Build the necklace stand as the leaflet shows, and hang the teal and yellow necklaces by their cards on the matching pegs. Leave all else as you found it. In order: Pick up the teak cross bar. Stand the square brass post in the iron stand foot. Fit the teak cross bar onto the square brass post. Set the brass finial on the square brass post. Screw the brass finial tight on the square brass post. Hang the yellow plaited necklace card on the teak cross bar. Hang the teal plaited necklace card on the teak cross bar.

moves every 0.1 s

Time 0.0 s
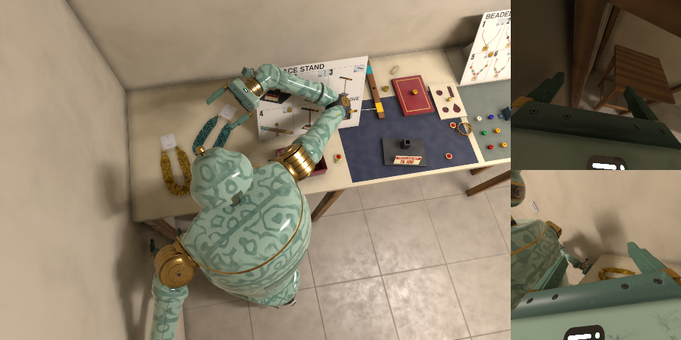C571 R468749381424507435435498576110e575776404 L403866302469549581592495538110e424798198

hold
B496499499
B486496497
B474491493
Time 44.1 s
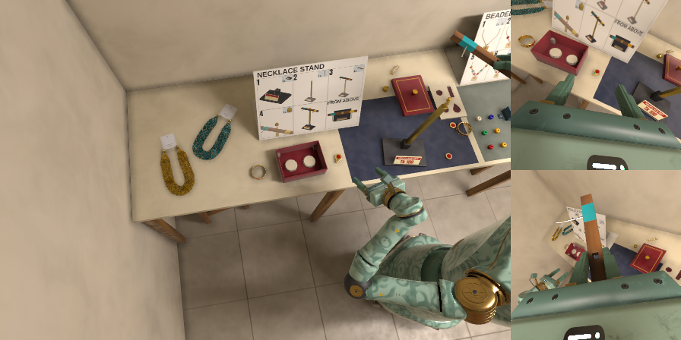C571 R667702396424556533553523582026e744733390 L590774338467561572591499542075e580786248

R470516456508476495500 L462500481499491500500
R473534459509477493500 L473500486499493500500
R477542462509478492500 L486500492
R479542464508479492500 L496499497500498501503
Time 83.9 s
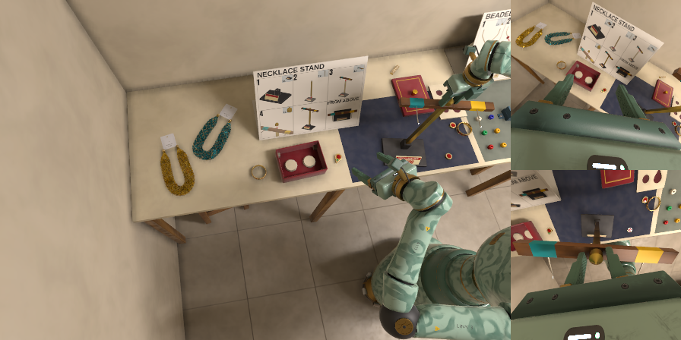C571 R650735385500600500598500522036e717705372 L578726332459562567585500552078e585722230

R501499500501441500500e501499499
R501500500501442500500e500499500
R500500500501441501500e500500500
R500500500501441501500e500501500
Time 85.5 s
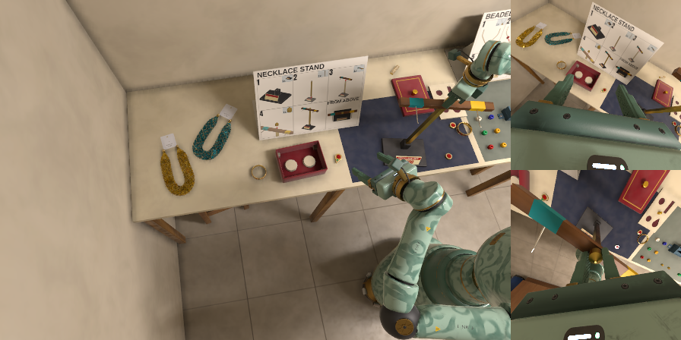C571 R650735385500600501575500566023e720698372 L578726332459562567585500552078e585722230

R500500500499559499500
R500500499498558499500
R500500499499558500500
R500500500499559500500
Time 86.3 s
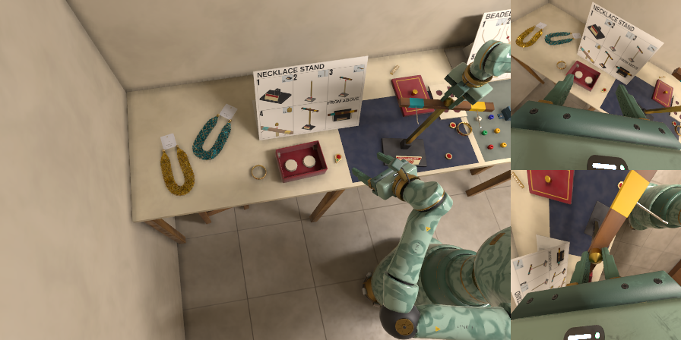C571 R650735385500600500550500413023e721684370 L578726332459562567585500552078e585722230

R501499500499558500500
R501499499499559500500
R501499499499559500500e499492497
R500499499499559499500e498498498
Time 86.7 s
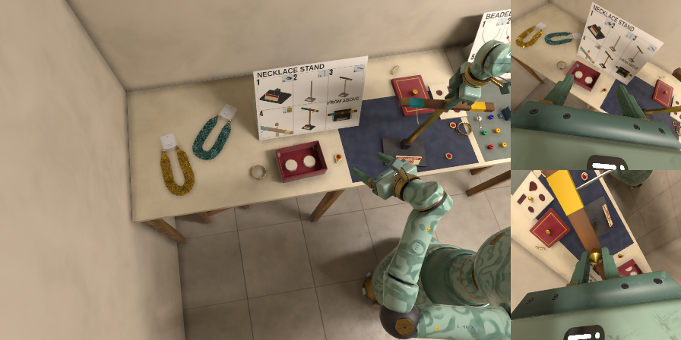C571 R651735385500600501465501407023e721679368 L578726332459562567585500552078e585722230

R500499499498559500500e499498499
R500499499498559500500e500501500
R501499499499559500500e500502501
R500499500499559500500
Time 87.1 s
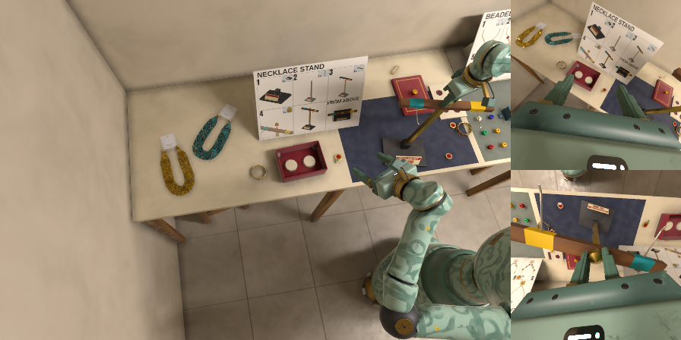C571 R651735385500600501405501468023e721679368 L578726332459562567585500552078e585722230

R500499500499559500500e500498499
R500499499499555500500e501504502
R501499499499535501500
hold
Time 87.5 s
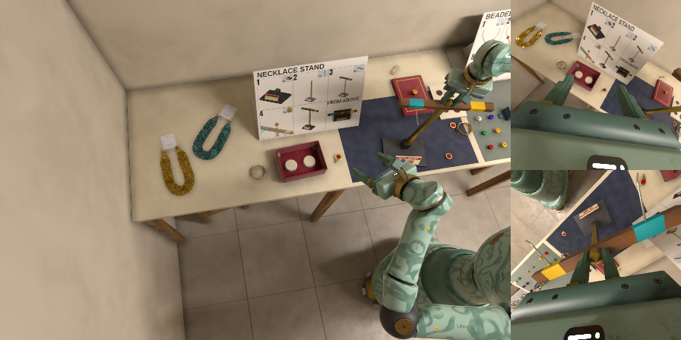C571 R651735385500600500405500531023e721679368 L578726332459562567585500552078e585722230

hold
R500499500500500500500
hold
hold
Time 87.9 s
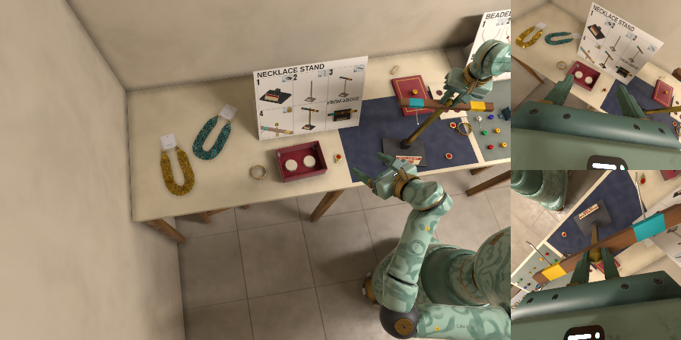C571 R651735385500600500405500531023e721679368 L578726332459562567585500552078e585722230

R500499499500500500513
hold
hold
hold
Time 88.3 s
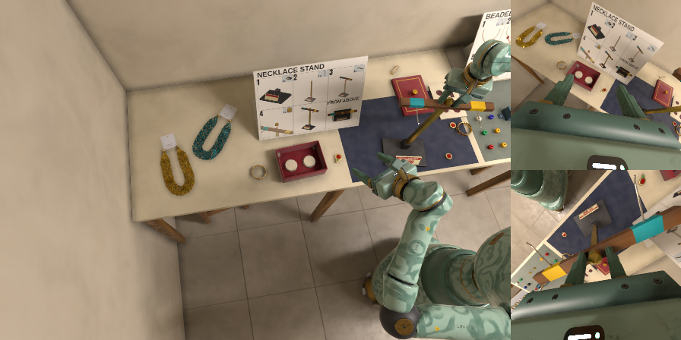C571 R650735385500600500405500531036e720679368 L578726332459562567585500552078e585722230

R501500500500496500500
R501500500501475501500
R501499500501453501500
R501499500501443500500
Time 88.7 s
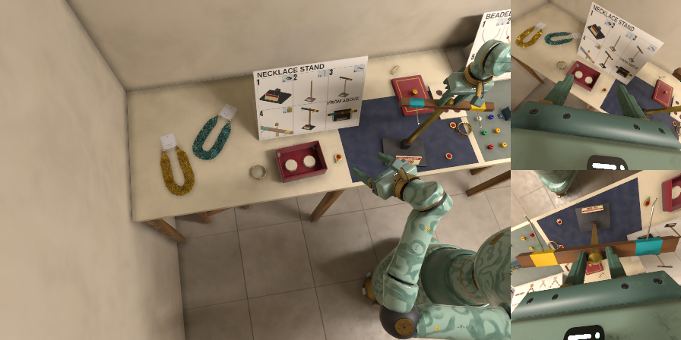C571 R650735385500600500400500496036e721682369 L578726332459562567585500552078e585722230

R501500500501442500500
R500500500501441500500
R500500500501441501500
R501500499501441501500
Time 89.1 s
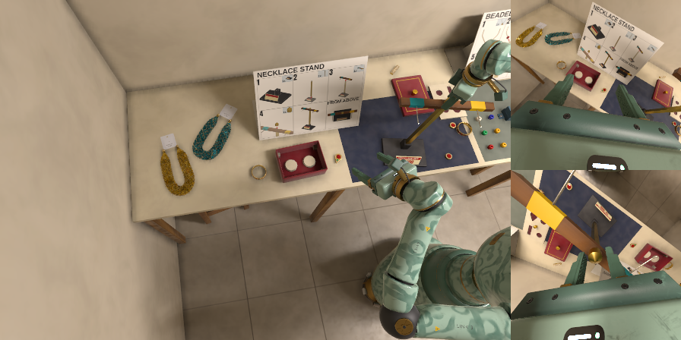C571 R650735385499600500449500414036e721689371 L578726332459562567585500552078e585722230

R501500500501441500500
R501499500501442500500
R500500499501442500500
R501500500501441501500
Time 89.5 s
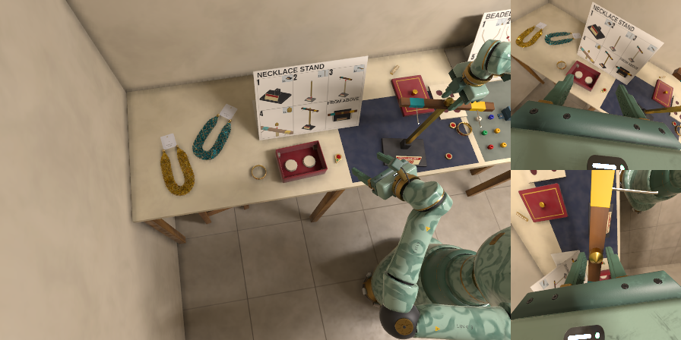C571 R650735385500600500534500406036e720695372 L578726332459562567585500552078e585722230

R501500500501441501500
R501500500502441501500
R500500499501442500500
R501500500501442500500
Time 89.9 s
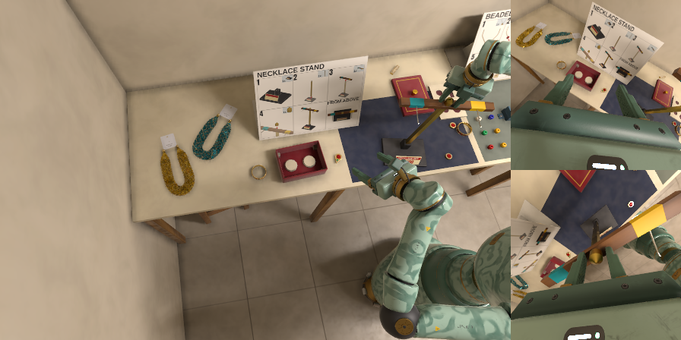C571 R651735385500600500594500467036e718702372 L578726332459562567585500552078e585722230

R501500500501441501500
R500499499501441501500e499504499
R500499499502441501500e499499500
R501499500502441501500e501497501
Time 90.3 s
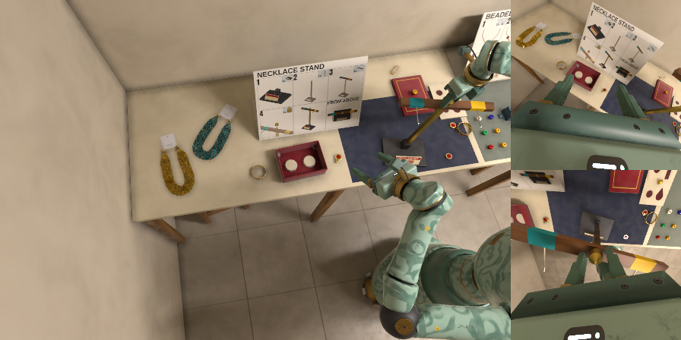C571 R650735385500600500585500553036e717704372 L578726332459562567585500552078e585722230

R501500500501441501500e502499501
R500500500501442501500e500501500
R500500500501441501500e499501500
R500499499501441500500e498500499
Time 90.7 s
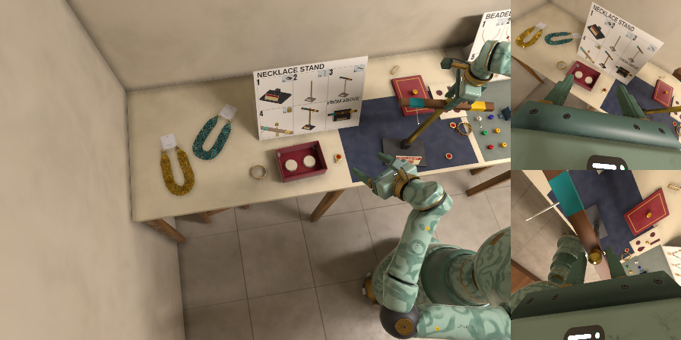C571 R650735385500600500513500599036e718704372 L578726332459562567585500552078e585722230

R501499499501445500464e498503499
R501499499500466501500
R501500500500488500500
R501500500500498500500
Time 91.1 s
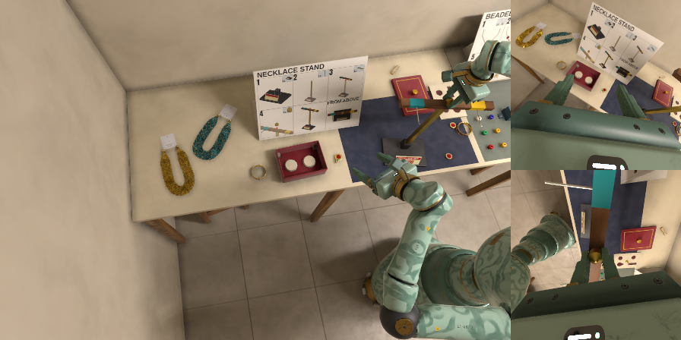C571 R651735385500600500472500596023e717706372 L578726332459562567585500552078e585722230

R500500500500504500500
R500500500500525500500
R500500500499547499500
R500500499499557499500
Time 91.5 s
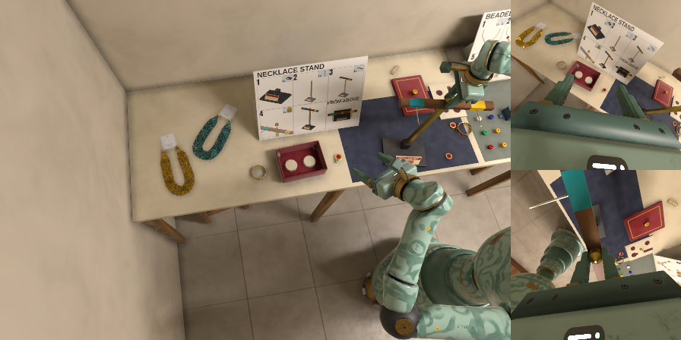C571 R650735385500600500518500598023e718703372 L578726332459562567585500552078e585722230

R500500499499559500500
R500500499499559500500
R500500500499558500500
R500500500499558499500
